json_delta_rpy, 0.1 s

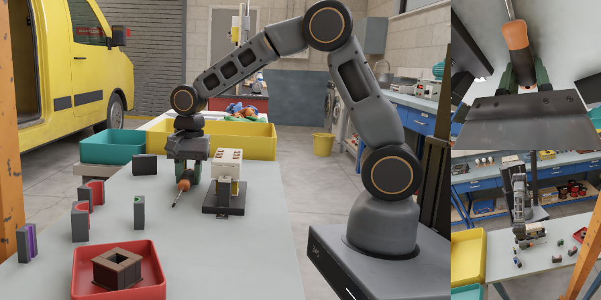R 455 -200 15, 0 1 -100, 97 -26 -1, 32. Base. Camera 535 723 298, -17 -96 -22, -98 17 4

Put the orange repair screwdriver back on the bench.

{"arm": {"grip": 0.59}}
